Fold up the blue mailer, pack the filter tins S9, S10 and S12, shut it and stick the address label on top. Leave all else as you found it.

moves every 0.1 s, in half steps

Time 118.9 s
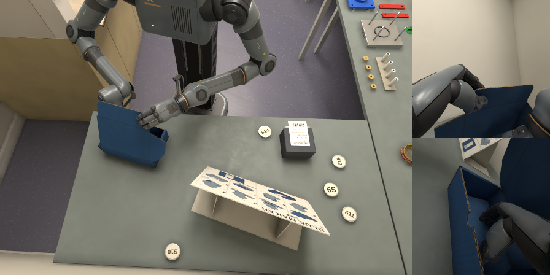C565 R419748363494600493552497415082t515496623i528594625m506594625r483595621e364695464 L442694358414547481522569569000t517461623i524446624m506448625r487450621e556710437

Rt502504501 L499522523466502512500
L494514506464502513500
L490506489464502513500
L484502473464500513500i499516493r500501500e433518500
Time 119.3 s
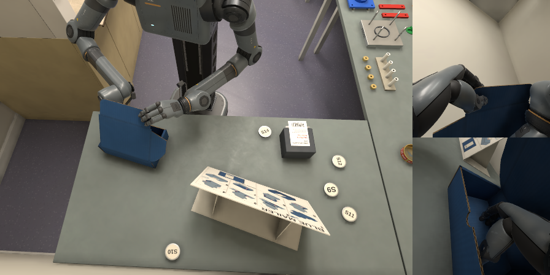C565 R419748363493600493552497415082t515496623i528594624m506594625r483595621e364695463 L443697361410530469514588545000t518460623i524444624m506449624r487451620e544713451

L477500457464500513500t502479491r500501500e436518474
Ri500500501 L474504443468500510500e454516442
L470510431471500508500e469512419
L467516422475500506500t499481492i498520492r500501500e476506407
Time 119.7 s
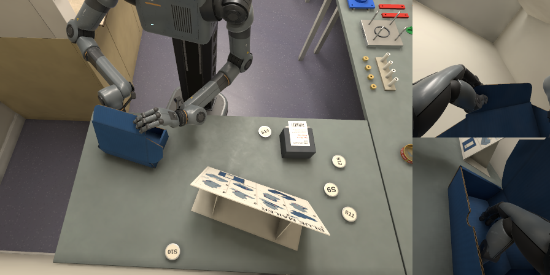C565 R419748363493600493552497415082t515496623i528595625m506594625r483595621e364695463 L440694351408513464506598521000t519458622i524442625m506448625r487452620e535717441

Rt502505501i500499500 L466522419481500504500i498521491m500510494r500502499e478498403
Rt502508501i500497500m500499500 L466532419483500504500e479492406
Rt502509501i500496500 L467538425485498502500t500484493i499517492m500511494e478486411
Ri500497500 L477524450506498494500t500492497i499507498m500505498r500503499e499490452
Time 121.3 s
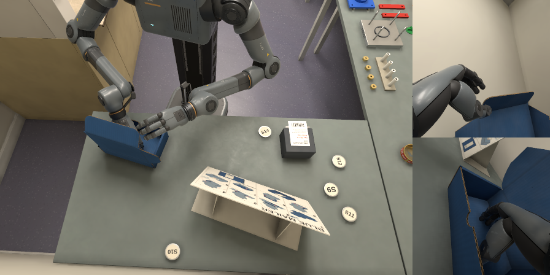C565 R419748363494600493552497415082t515496623i528594625m506594625r483595621e365695463 L449684345412541476520577561039t517481624i526425625m506425625r485425621e560706425

Lr500499500
Rt502504501 Lr500500499
L500496493515494495500t500501500i500499500m500499500r500499500
L501488487536486492500
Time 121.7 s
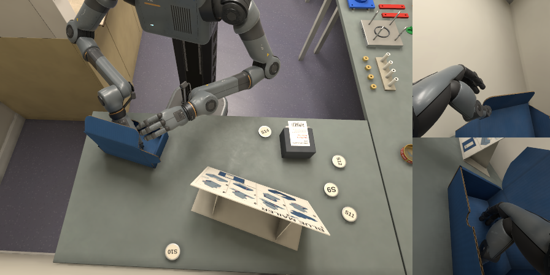C565 R419748363494600493552497415082t515496623i528594625m506594625r483595621e365695463 L449684344413543477519574565040t517482624i526425625m506425625r485425621e560706425

L503486483545482488500m500499500
L505488484549484486500
L509490482550488482500
L514494478549492479500
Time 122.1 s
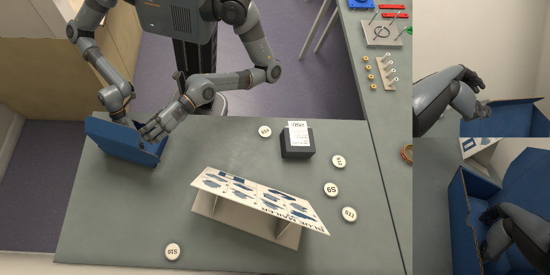C565 R419748363494600493552497415082t515496623i528594625m506594625r483595621e365695463 L451681342420559486516544588041t517482624i526424625m506424625r485424621e561702415

R495528504 L519502474544506476500
L525510471540520471500
L532518468535530470500
L532524468532536473500e522414438
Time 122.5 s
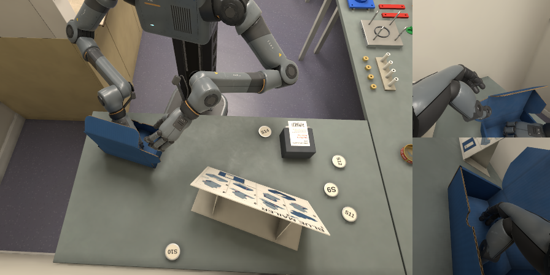C565 R419748363494600493552497415082t515496623i528594625m506594625r483595621e364695463 L457683338434574515533511594042t517482624i526424625m506424625r485424621e569684397

L523524472524540473500e498438444
L509520478515544472500
L499516483505548473500
L494512487494550475500
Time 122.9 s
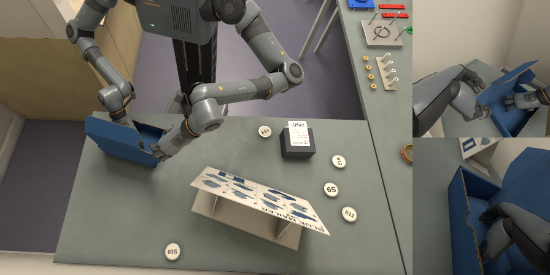C565 R419748363494600493552497415082t515496623i528594625m506594625r483595621e364695463 L461687335460581542562490578042t517482624i526424625m506424625r485424621e565673385

L494512487489550476500
L494514487487548475500
L488522474490536479500
L481532455496522488500
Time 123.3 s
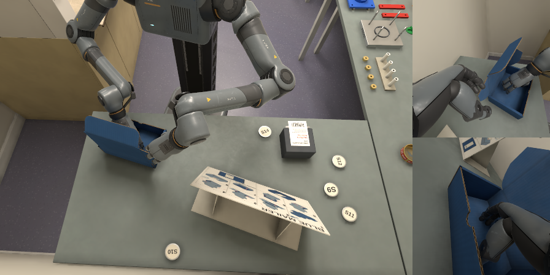C565 R419748363494600493552497415082t515496623i528594625m506594625r483595621e364695463 L461691332490589544583483553042t517482624i526424625m506424625r485424621e555668375

L471536437506500494500
L463538424514478500500
L461548435516470501500
L462562459514474500500
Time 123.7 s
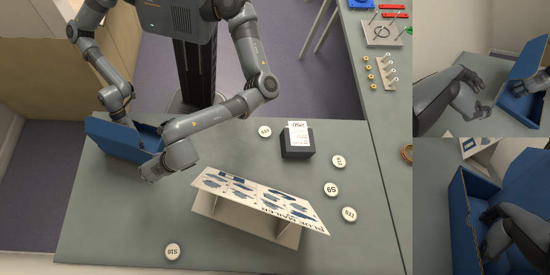C565 R419748363494600493552497415082t516496623i528594625m506594625r483595621e364695463 L454699319488585551578477558042t517482624i526424625m506424625r485424621e542669370

Rt501505501 L469572482508482498500
L474576496504488498500
L479578503
L481576504501498498500
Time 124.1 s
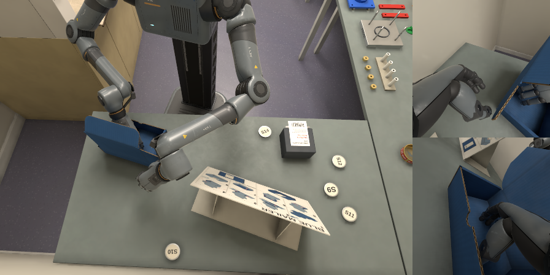C565 R419748363494600493552497415082t515496623i528594625m506594625r483595621e364695463 L448714318484583554572472564042t517482624i526424625m506424625r485424621e536674371

L489558517494496501500
L503530533484494506500
L512514548475488513500
R497528505 L513506554469480518500
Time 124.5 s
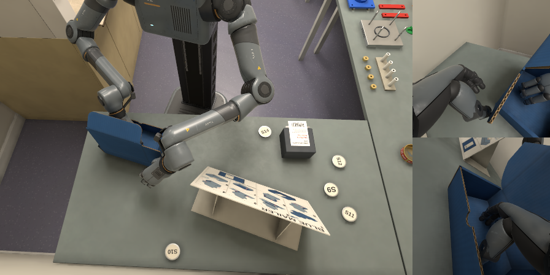C565 R419748363494600493552497415082t515496623i528594625m506594625r483595621e364695463 L448722324478587543569483570041t516481624i526424625m506424625r485424621e545681377

L504504557467474522500
L491500556470470526500t501502500i500501500
Rt502506501 L478490543484468525500
R494528506i500499500 L467480526504468524500t502501501i500502500m500502500r500501500
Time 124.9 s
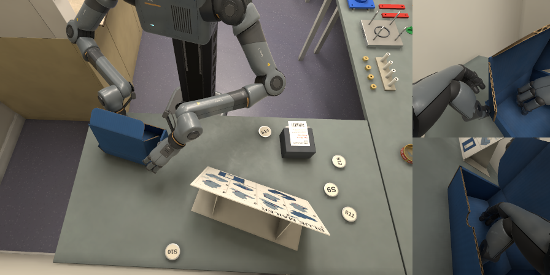C565 R419748363494600493552497415082t515496623i528594625m506594625r483595621e364695463 L447721334456588517552510585039t515480623i526425625m506424625r485424621e557692394

L463476510515474517500t502498500i500503499r500502500
L467476500520484510500t503492499i500505499m500503499r500505500
Rt502505501 L471478493519492507500t503484497i499508498m500504499
Rt501504501i500499501 L475482491517496506500t503479495i499511498m500506498r500505500
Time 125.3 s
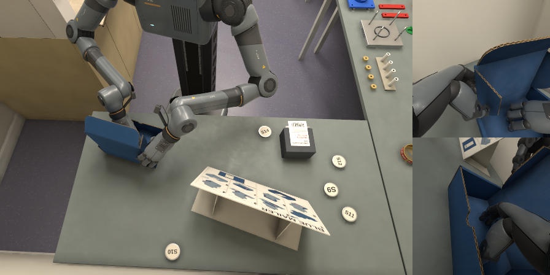C565 R419748363493600493552498415082t515496623i528595624m506594625r483595621e364695463 L440716336446581521540503592031t516476623i526429624m506427624r485428621e551697395

L478486491511498505500t503480495i499511498
L483488494506500506500t503486496i499509498
Rt501506501i500498500 L483490497503500507500t502488497i499511498m500505500r500504500
Rt502510501i500496500m500498500 L482492498502500504500i499511497m500505500r500505500
